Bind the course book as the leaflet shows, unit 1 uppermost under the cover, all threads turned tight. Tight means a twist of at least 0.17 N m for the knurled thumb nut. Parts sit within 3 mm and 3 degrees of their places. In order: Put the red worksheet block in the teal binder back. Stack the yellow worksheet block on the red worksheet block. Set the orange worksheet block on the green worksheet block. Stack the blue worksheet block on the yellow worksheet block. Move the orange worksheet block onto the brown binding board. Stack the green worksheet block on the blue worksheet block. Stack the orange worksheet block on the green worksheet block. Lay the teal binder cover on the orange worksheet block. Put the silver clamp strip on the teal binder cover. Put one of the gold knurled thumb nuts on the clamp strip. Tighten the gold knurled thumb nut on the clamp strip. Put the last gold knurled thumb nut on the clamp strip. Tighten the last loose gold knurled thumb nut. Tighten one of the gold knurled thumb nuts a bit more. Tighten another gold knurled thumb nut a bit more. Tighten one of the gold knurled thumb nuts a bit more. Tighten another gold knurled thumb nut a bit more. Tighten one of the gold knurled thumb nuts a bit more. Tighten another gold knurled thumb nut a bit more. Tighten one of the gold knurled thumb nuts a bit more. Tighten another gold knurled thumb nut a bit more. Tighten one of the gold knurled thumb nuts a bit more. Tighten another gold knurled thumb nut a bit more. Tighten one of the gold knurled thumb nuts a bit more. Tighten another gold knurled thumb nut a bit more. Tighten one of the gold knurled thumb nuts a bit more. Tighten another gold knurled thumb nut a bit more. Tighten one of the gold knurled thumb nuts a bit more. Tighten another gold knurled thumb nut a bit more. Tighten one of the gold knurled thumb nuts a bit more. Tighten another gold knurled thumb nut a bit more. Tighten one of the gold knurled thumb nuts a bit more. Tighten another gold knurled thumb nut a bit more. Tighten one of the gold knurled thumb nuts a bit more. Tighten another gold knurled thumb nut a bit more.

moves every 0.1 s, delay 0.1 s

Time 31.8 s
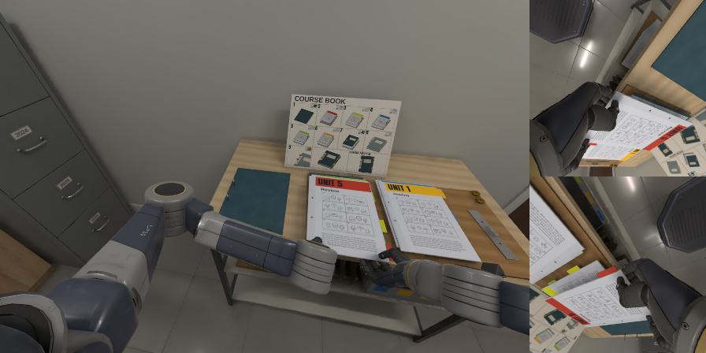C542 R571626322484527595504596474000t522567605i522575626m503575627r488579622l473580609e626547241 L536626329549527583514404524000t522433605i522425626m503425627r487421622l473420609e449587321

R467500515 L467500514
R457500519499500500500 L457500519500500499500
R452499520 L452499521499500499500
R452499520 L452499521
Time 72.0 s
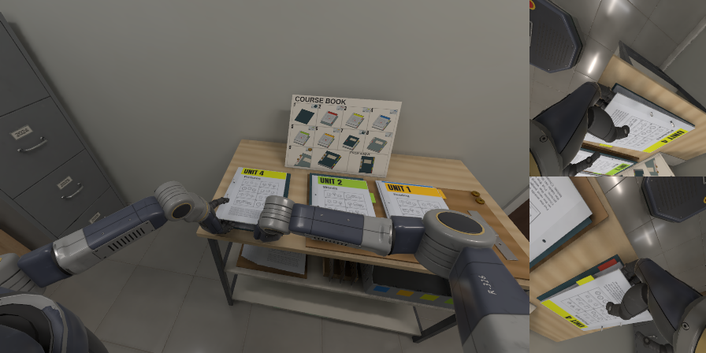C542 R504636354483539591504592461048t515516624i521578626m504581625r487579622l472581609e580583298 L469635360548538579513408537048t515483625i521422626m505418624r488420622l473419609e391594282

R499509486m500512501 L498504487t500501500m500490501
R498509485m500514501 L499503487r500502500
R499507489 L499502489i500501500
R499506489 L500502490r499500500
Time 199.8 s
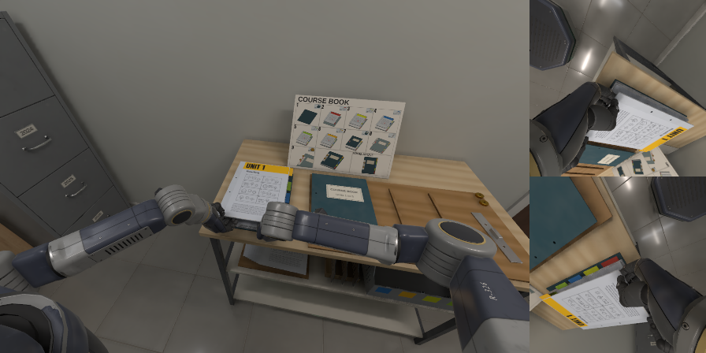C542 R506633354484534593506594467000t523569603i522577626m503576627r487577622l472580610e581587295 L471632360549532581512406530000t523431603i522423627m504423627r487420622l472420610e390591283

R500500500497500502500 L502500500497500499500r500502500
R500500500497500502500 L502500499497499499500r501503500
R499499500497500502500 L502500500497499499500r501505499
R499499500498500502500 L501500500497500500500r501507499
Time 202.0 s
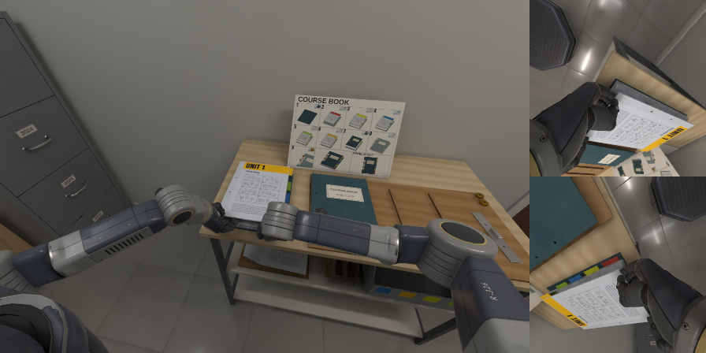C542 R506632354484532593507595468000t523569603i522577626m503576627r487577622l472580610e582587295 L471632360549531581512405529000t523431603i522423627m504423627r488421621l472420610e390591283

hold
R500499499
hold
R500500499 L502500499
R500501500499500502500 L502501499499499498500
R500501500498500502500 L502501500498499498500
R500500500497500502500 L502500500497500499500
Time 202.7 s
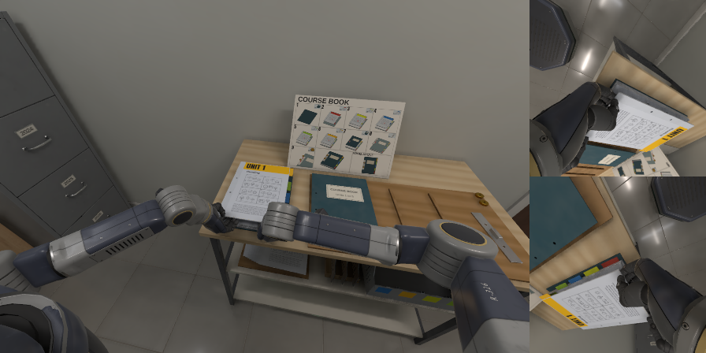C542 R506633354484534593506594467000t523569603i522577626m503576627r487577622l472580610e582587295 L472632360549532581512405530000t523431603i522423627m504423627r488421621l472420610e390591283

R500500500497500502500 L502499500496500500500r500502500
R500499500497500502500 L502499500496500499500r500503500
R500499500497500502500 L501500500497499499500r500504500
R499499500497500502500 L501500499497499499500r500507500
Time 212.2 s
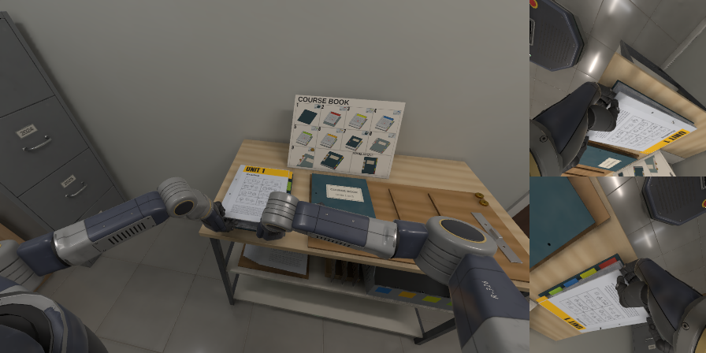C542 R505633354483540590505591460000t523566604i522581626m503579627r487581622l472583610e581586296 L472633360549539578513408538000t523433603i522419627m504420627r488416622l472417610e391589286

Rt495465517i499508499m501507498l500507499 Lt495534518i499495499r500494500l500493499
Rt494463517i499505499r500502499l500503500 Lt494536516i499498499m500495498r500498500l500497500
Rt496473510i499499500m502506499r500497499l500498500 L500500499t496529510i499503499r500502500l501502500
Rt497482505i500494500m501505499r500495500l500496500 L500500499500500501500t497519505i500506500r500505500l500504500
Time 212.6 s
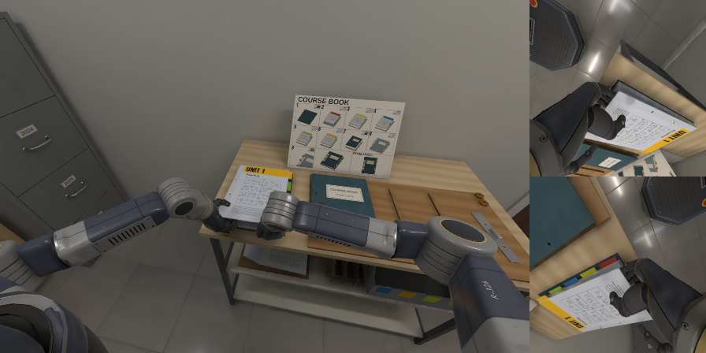C542 R505633354483540590505592460038t518531621i521588625m503581625r487585622l472590609e581586296 L472633360549538578512408537036t517467621i521415626m504418625r488412622l472410609e391589286

Rt498489502i500493500m501505499r500494500l500495500 Lt498511502i500506500m499495499r500506500l500505500
Rt499493501i500493500l500495500 Lt499506501r500507500l500505500
Ri500495500l500495500 Lt500503500i500503500m500496500r500506500l500505500
R502501498m501506501r500498500 Lt500502500
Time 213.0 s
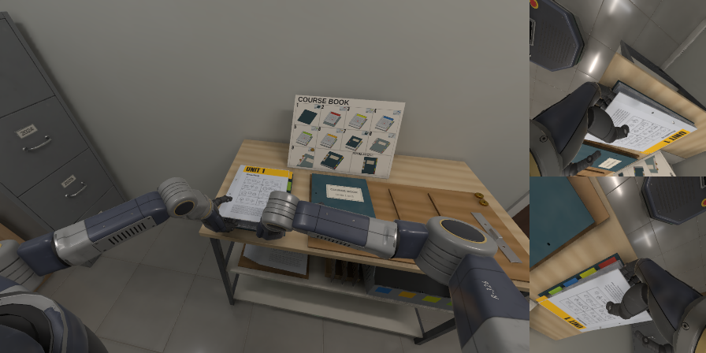C542 R505633354483540590505591460048t515517624i521580625m504581624r487580622l472583609e581586296 L472633360549539578513408538049t515482624i521421625m503415624r488419622l472417609e391589287

R503502496t500499500 L500500497m500498501
R506504492 L500501494t500501500
R508505490m500504501 L500501491r500502499
R508505489 L500500490
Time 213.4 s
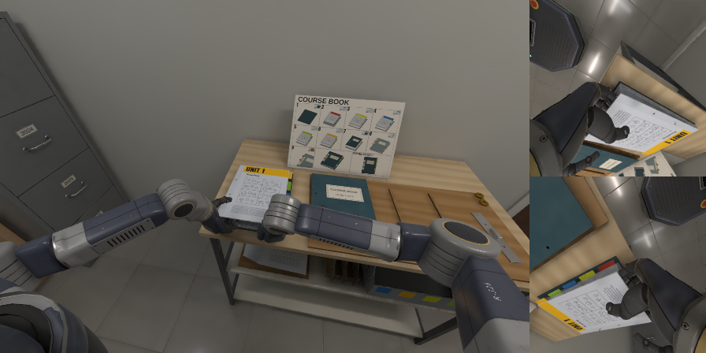C542 R507634351483540590505591460049t515516625i521578625m505582625r487578622l472580609e583587295 L471634358549539578513408538050t515484624i521423625m504414625r488421622l472420609e390589285

R506504490 L500500490m501500501r499502499
R504503490 L500501491m501502501
R503503491m499505501 L499502492m500505500r500499501
R502503493m499501501 L499502492m500506500
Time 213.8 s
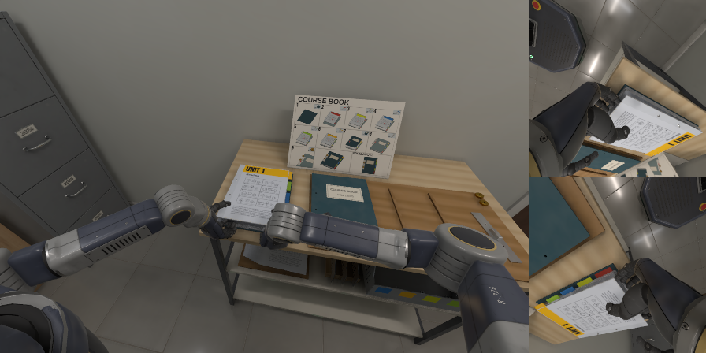C542 R508636348483540590505591460051t515516625i521577625m504587626r487578622l472580609e585588293 L471634355549539578513408538050t515484624i521422626m504416626r487422621l472420609e389590282

R499503488m500494500 L499502488m500506499
R497502480m500491499 L497501481m500504500
R496501476 L496500476
R496500476 L496500477
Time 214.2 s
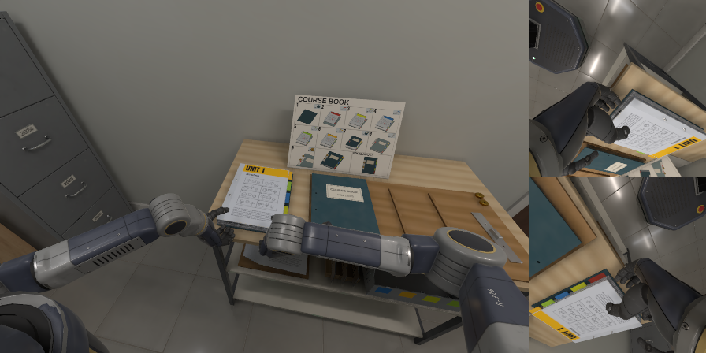C542 R507637340484540590505592460047t515516625i521578625m504579625r487578622l472580609e585590293 L469635347549539578513408537046t515484624i521423625m504422625r488421622l472420609e387591276

R497499481m500499500 L498500483
R499499491 L499499492
hold
hold
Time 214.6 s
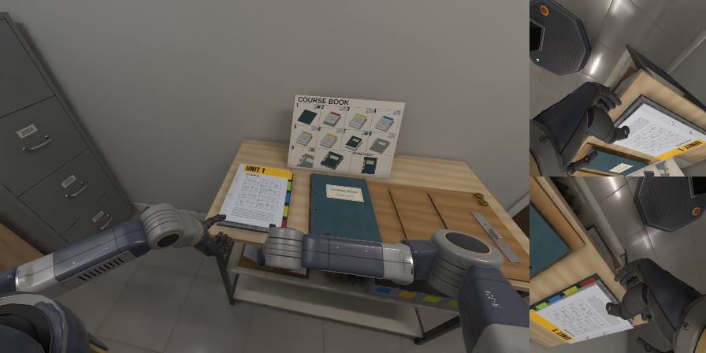C542 R506637336484540590505592460046t515516625i521578625m504578625r487578622l472580609e585591293 L468635343549539578513408537046t515484624i521423625m504422626r488421622l472420609e385591273

R501500499
hold
hold
R502500498 L500500499
hold
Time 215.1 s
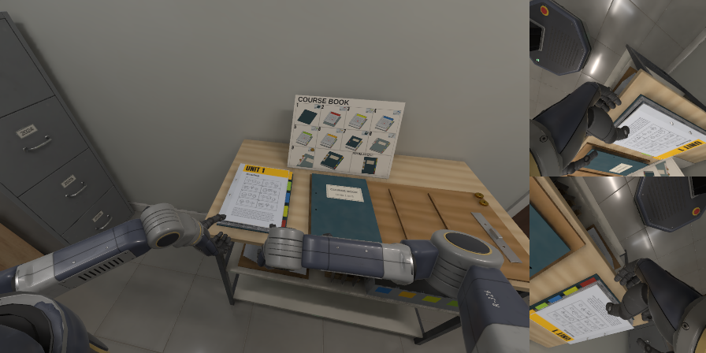C542 R507637336484540590505592460046t515516625i521578625m504578625r487578622l472580609e585591292 L468635343549539578513408538046t515484624i521423625m504422626r488421622l472420609e385591273

hold
R501499499 L499497508504501502500
L498494518507502504500
L499495520506501504500
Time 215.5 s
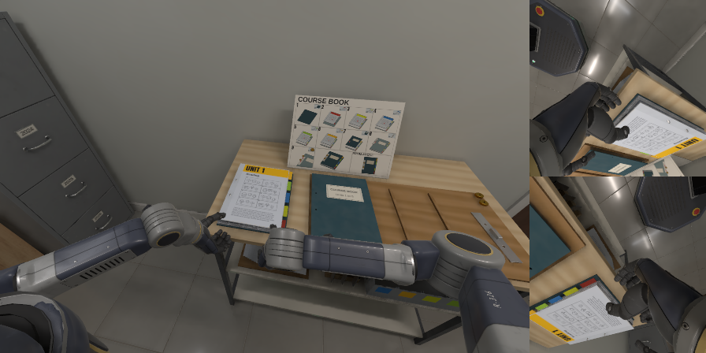C542 R507637336484540590505591460046t515516625i521578625m504578625r487578622l472580609e585591292 L468634347549536580516407533046t515484624i521423625m504422626r488421622l472420609e386590275

L501497516503501502500
L502498510
L501499506501500500500
L501499503
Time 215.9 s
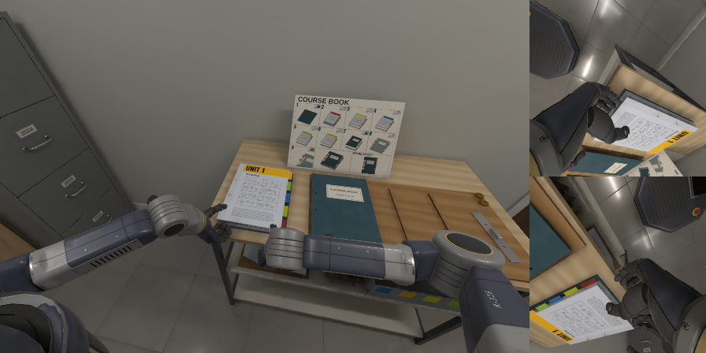C542 R507637336484540590505591460046t515516625i521578625m504578625r487578622l472580609e585591292 L468633353549535580518406530046t515484624i521423625m504422626r488421622l472420609e387590278

L501499501
L501499501
L501500501
L501500499
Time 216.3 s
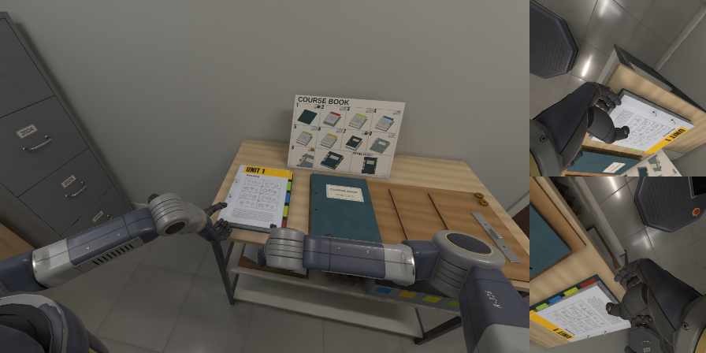C542 R507637336484540590505591460046t515516625i521578625m504578625r487578622l472580609e585591292 L468633354549534580518406529046t515484624i521423625m504422626r488421622l472420609e387590279

L501499495e501504498
L500500487498499499500
L500502480496499498500
L501503476495499497500
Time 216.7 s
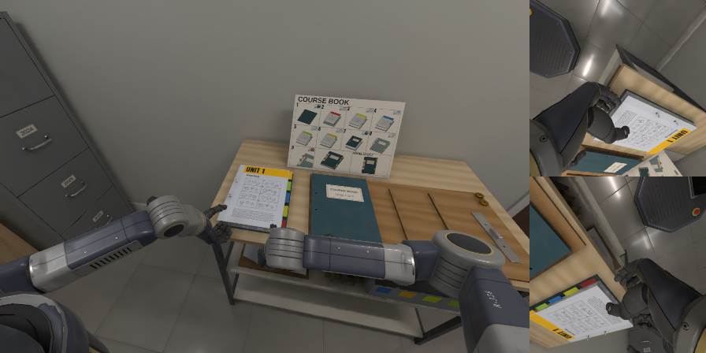C542 R507637336484540590505591460046t515516625i521578625m504578625r487578622l472580609e585591292 L468634349548536580516407532046t515484624i521423625m504422626r488421622l472420609e386591276

L502503477495499497500
L502502485496499498500
hold
hold
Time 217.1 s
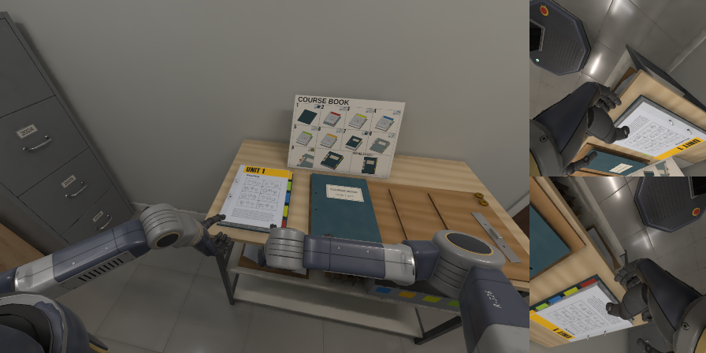C542 R507637336484540590505592460046t515516625i521578625m504578625r487578622l472580609e585591292 L468635343549539578513408538046t515484624i521423625m504422626r488421622l472420609e385591273

hold
Rt508506500i500492500m500492500r500492500l500492500
Rt515515501i500490500m500491500r500490500l500487500 L500499499
Rt515527495m500491500r500490500
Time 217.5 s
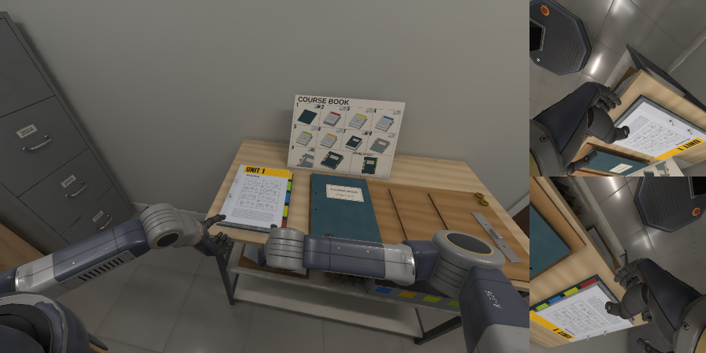C542 R507637336484540590505591460039t520519625i521573626m504574625r487574622l472576609e585591292 L468635343549539578513408538046t515484624i521423625m504422626r488421622l472420609e385591273

Rt512532488i500496500m500496500r500494500
Rt508532485
Rt505526486
Rt503517490r500499500
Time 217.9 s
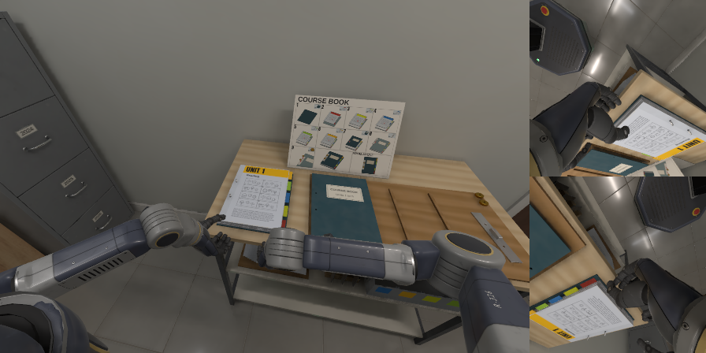C542 R507637336484540590505591460000t536560611i521567625m504568625r487566622l472567609e585591292 L468635343549539578513408538046t515484624i521423625m504422626r488421622l472420609e385591273

Rt502509494
Rt502503497
hold
Rt502500500
Rt502500500
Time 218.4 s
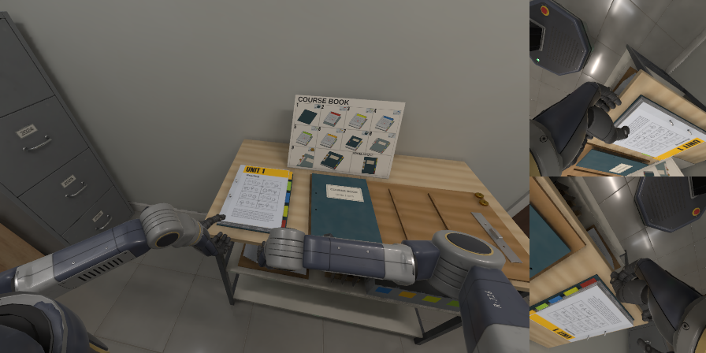C542 R507637336484540590505591460000t539569605i521567625m504568625r487565622l472567609e585591292 L468635343549539578513408538046t515484624i521423625m504422626r488421622l472420609e385591273

R501499500500501501500 L501499499t500496500i500504500m500505500r500505500l500504500
R503494505500505505500t502500499 L504499498t500490500i500505500m500511500r500511500l500510500
R505489511501511511500 L507500496501500500500i500505500m500506500r500506500l500505500
R508482519502517518500t502500499 L512501493t500496500i500505500m500506500r500506500l500505500
R511477525502522524500 L517501491501500500500t500497500i500505500l500503500
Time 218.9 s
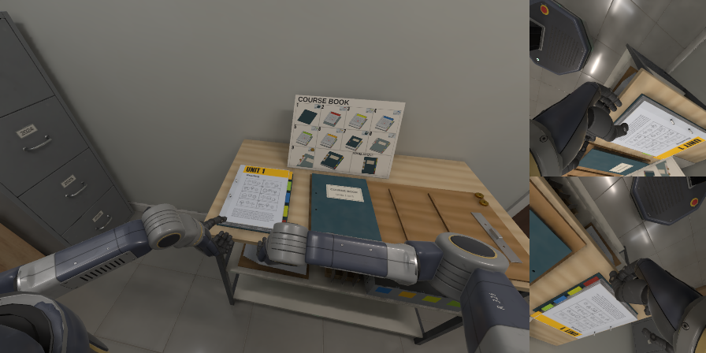C542 R508634338488539591494592460000t541569604i521567625m504568625r487565622l472567609e587592291 L470635343549538578513408537032t515476624i521427625m504430626r488430622l472427609e386592273

R513477528502524526500t502500500 L522502489502500500500t500495499i500503499m500503499
R514479529503524526500 L525503487t500499500i500502500m500501500
R515480529503524526500t502500500 L525502487502500501500t500496499i500503499m500501499
R517482530503524526500t502501499 L526502487t500502500i500501500m500499500e517517515
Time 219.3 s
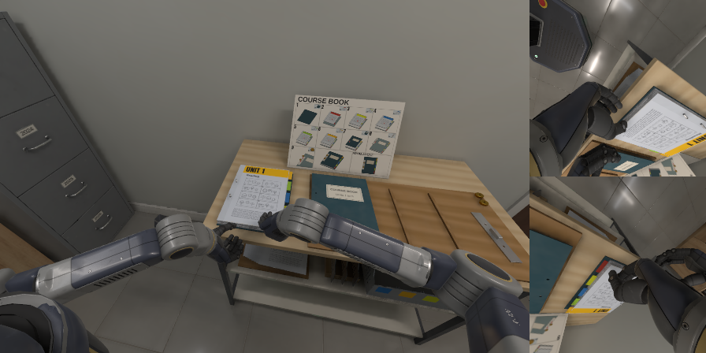C542 R515624352510535593444579476000t544569604i521567625m504568625r487565622l472567609e590600284 L480636338549537579513407535025t515472624i521432625m504433625r488432622l472430609e392598280

R519483530503523526500 L526503487502500500500
R522485530503523526500t502501499 L525503487t500502501i500499501
R524488530503524526500 L525502487502500500500
R525490529503524526500t502500500 L526502487
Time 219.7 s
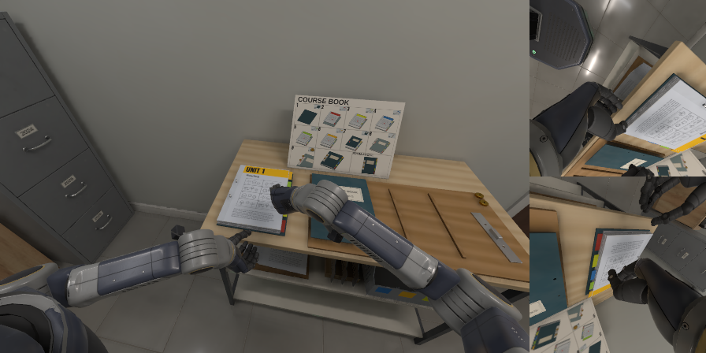C542 R524617366528539587414551505000t546570603i521567625m504568625r487565622l472567609e589607279 L490638333548535580513406533026t515474624i521433625m504433625r488432622l472430609e400605286

R526492528503524525500t502500499 L526503487502501500500
R528495528502523526500 L525503487
R529498528503523526500t501500499 L525502486502500500500e526516509
R530500527503523526500t502500500 L525502487502500500500e528516508
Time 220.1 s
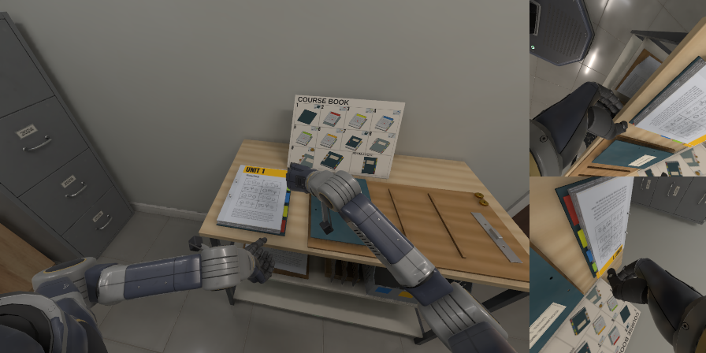C542 R537615379540551576409514539000t548570602i521567625m504568625r487565622l472567609e585613276 L502639327549533581513406530026t515474625i521433626m504432625r488432622l472430609e411611291

R529502526503522527500t502500500 L525503488502500500500e528514509
R529504526504521528500t502500499 L525503488502500500500e528512508
R529508525504521528500 L525502487502500500500
R530510524504521528500t501500499 L525502487502500500500
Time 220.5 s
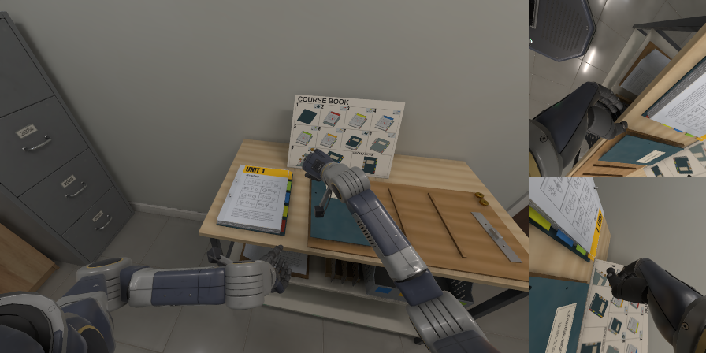C542 R550617390540565564430477567000t550570601i521567625m504568625r487565622l472567609e579617275 L513640322549531582514405527026t515474625i521433626m504432625r488432622l472430609e424617295

R530513523504521528500t502500499 L525503487502500500500
R531516523504521528500t504500498 L525503487502501500500
R533520523504521528500 L525502487502501500500
R533523521505520527500l501500500 L524502488
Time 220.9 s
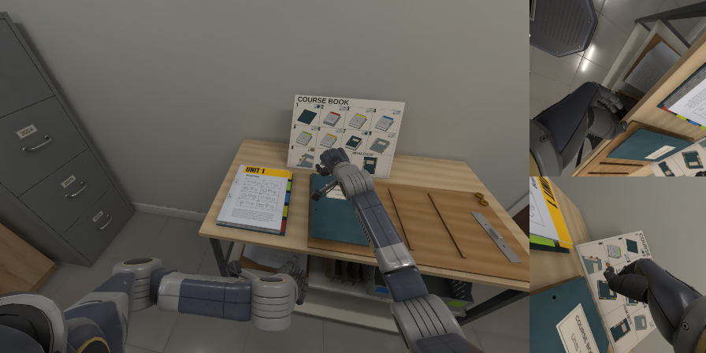C542 R563625401528577557471451582000t554570600i521567625m504568625r487565622l473567609e572618277 L524642317549528582514404525026t515474625i521433626m504432625r488432622l472430609e437620297

R529527518504518524500t502501499 L521502489502500500500
R524528514503515521500t502501499l502500500 L518502490
R514523508502510513500t502501499l502501500 L513501492
R504516503t502500498 L508500495
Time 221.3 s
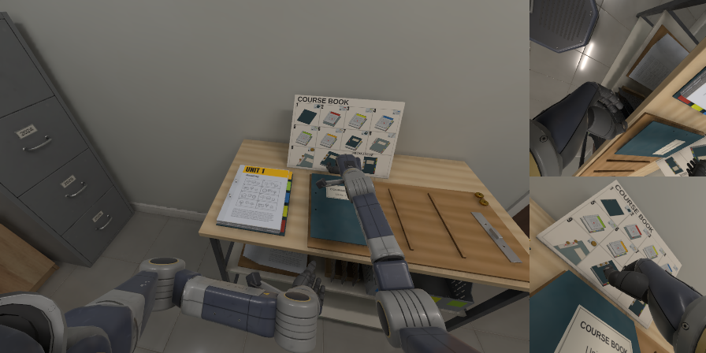C542 R574636407515582555507444582000t556571598i521567625m504568625r487565622l473568609e567617280 L532642313549527583514404523026t515474625i521433626m504432625r488432622l472430609e445621297

R499507500501501500500t502500498 L504500497
R499501499t502500498
hold
Rt502501499
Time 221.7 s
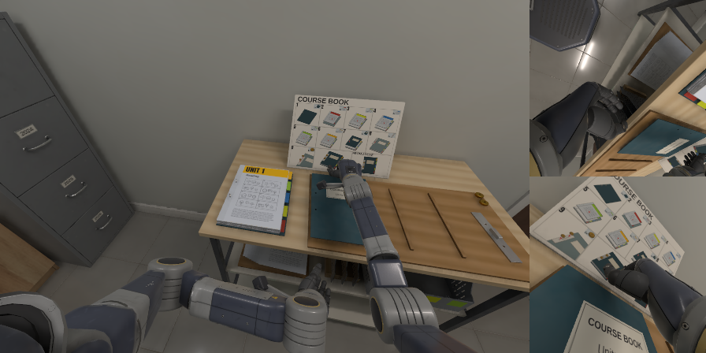C542 R576641408514582555513443581000t560571596i521567625m504568625r487565622l473568609e565617280 L534643312549527583514404523026t515474625i521433626m504432625r488432622l472430609e448621297

hold
Rt501501499
R499498499t501501499
R499497500t502500498 L499499500
Rt502500498
L499500499
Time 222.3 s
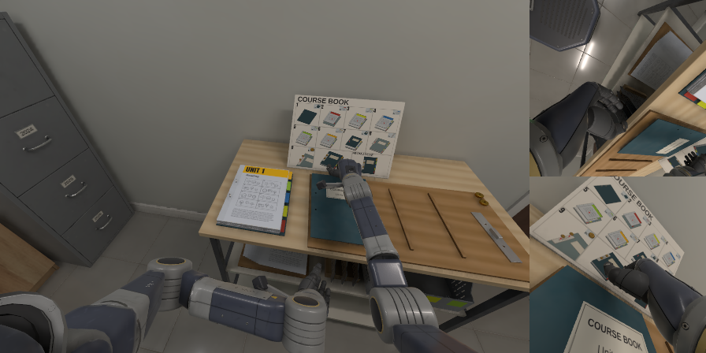C542 R575640409514582556513443581000t562572594i521567625m504568625r487565622l473568609e564617281 L534643312549527583514404523026t515474625i521433626m504432625r488432622l472430609e447621297

Rt502501499
Rt501501499
R499503498t501501499
R499509499t501501498
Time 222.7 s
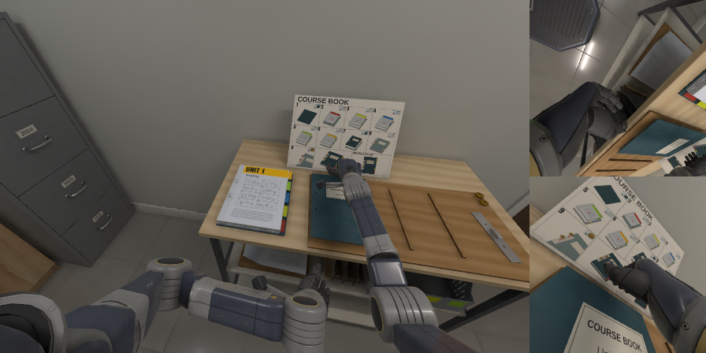C542 R575640409514582556513443581000t564573592i521567625m504568625r487565622l473568609e564617281 L534643312549527583514404523026t515474625i521433626m504432625r488432622l472430609e447621297

R499511499t502500498
R500509498500500501500t502500498
R499506495t502500499
R499503492t501501499
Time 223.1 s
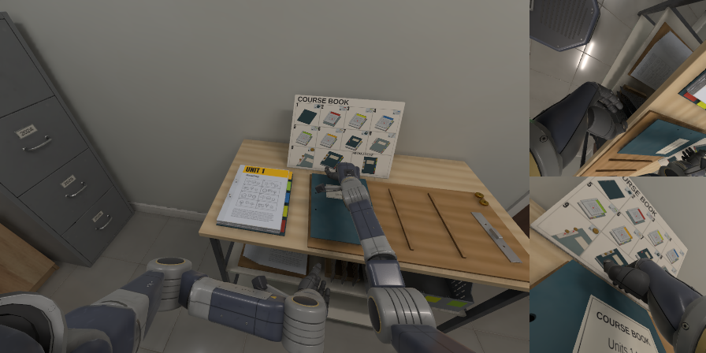C542 R575645408513582555513443581000t566573590i521567625m504568625r487565622l473568609e563618280 L534643312549527583514404523026t515474625i521433626m504432625r488432622l472430609e447621297

R498500485t501501499
R496499477t501501499
R495500472t501501498i500499499
R494500470i500498499
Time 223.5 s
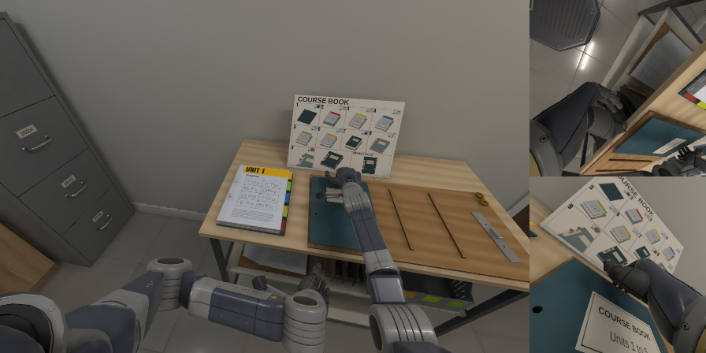C542 R574645399513582556513443581000t568575588i521568625m504568625r487565622l473568609e564625272 L534643312549527583514404523026t515474625i521433626m504432625r488432622l472430609e447621297

R494499472t501501498
R495499475i500498500
R496499482t501500499
R498500492t501500499i500498501
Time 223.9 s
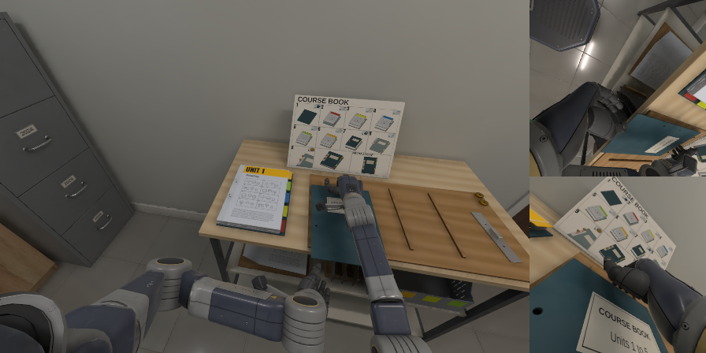C542 R572645390513582556513443581000t568576586i521567625m504568625r487565622l473568609e563630264 L534643312549527583514404523026t515474625i521433626m504432625r488432622l472430609e447621298

hold
Ri499499500
R500500499t500500501
Ri500500499e508499500
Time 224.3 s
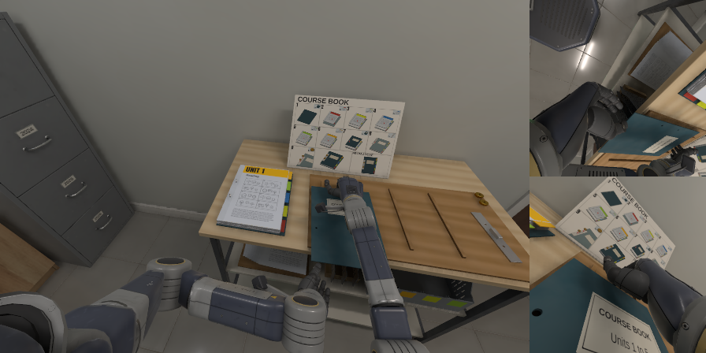C542 R572645389513582555513443581000t569576586i520567626m504568625r487565622l473568609e563630262 L534643312549527583514404523026t515474625i521433626m504432625r488432622l472430609e447621297

Rt499499502i500501499e515498500
Ri501501498e518496501
Ri501500499e519495501
Rt499500501e519494502
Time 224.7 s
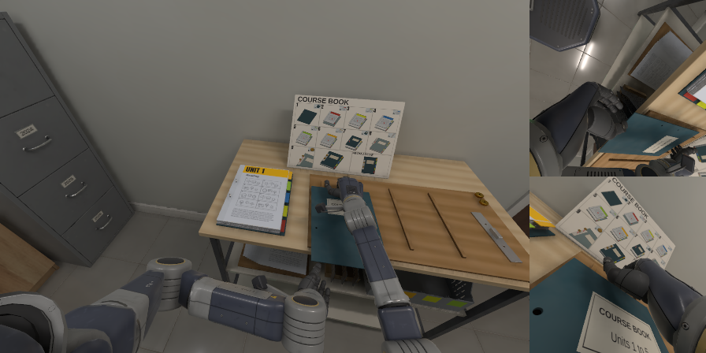C542 R572645389513582555513443581000t568575588i521568624m504568625r487565622l473568609e570629262 L534643312549527583514404523026t515474625i521433626m504432625r488432622l472430609e447621298

Ri500499501e520493502
Re520492503
Rt501500499m500499500e520491504
Re521489504
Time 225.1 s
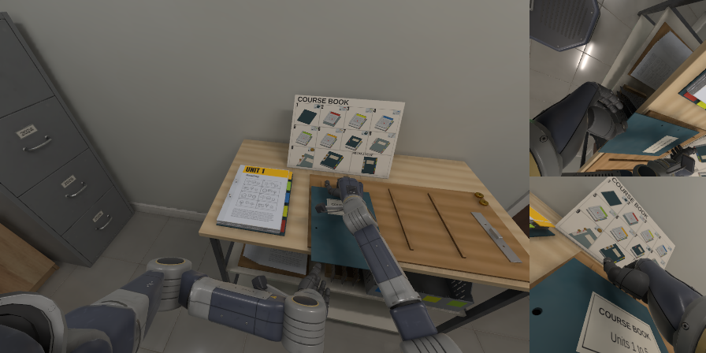C542 R572645389513582555513443581000t568575588i521568625m504568625r487565622l473568609e576627262 L534643312549527583514404523026t515474625i521433626m504432625r488432622l472430609e447621298

Ri499499501e521488505
Rt501501499e521486506
Re521485507
Ri500499499e521483508
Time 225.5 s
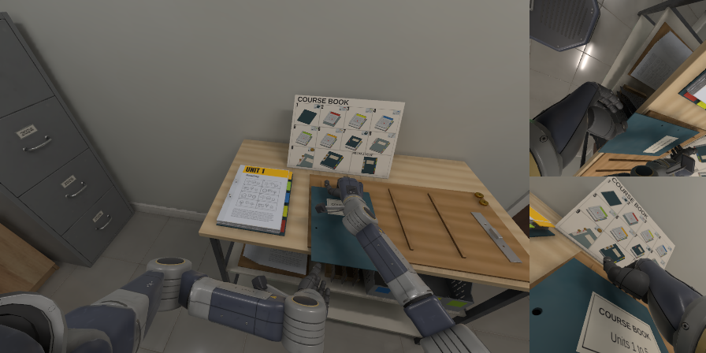C542 R572645389513582556513443581000t569575587i520568626m504567625r487565622l473568609e585622264 L534643312549527583514404523026t515474625i521433626m504432625r488432622l472430609e447621298

Ri501499499e520481509
Ri501500499e518481509
Ri501500498m501500500
Ri501499499
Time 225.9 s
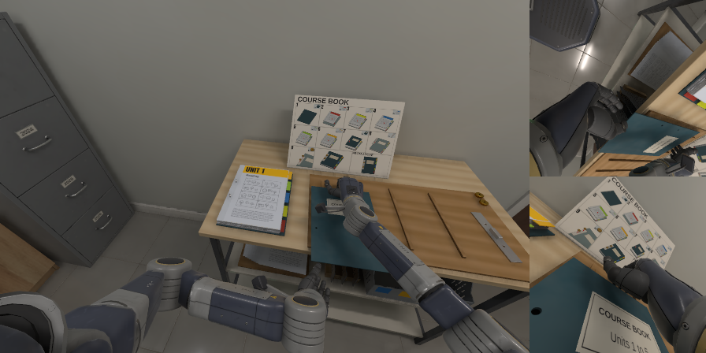C542 R572645389513582556513443581000t569576587i521568625m504567625r487565622l473568609e594614267 L534643312549527583514404523026t515474625i521433626m504432625r488432622l472430609e447621297

Rt499499501i500499500
Ri499499501m499500499
Ri498497501
Ri498496501
Ri499497501m500500501e492508498
Ri500498500m500500501e484515494
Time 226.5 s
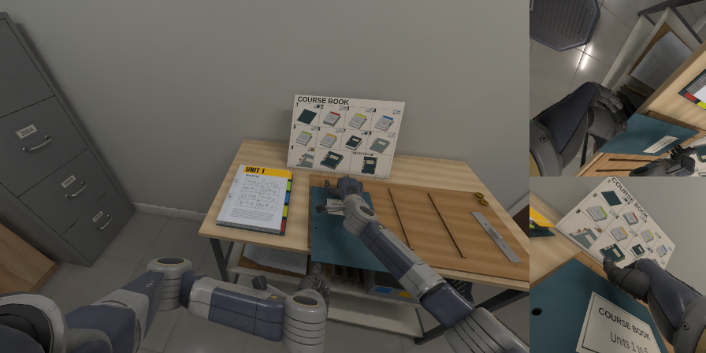C542 R571645389513582555513443581000t568575588i520567626m504567624r487565622l473568609e594614267 L534643312549527583514404523026t515474625i521433626m504432625r488432622l472430609e447621298

Ri501499499e481517493
Ri502504499e480516494
Ri503506499e480515495
Rt500500499i503505499e480513496
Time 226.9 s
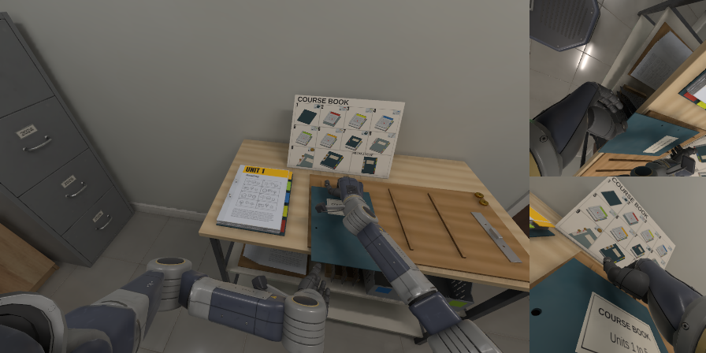C542 R572645389513582555513443581000t568575588i521569626m504568625r487565622l473568609e585622264 L534643312549527583514404523026t515474625i521433626m504432625r488432622l472430609e447621298

Ri500499500e480511497
Ri498496500m501499499e480510497
Rt501500500e480509498
Rm500499500e481507499
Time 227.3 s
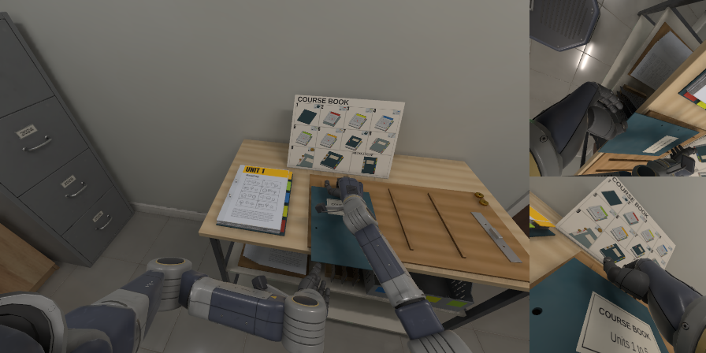C542 R572645389513582555513443581000t568575587i522569625m504568625r487565622l473568609e578626263 L534643312549527583514404523026t515474625i521433626m504432625r488432622l472430609e447621298

R499496499501500499500t497487513r500503500l500502500e485505499
R499490498500499497500t482470528m499500500e495501500
R499481494499495493500t456458534
R498472485499489485500t452466524 L500499499
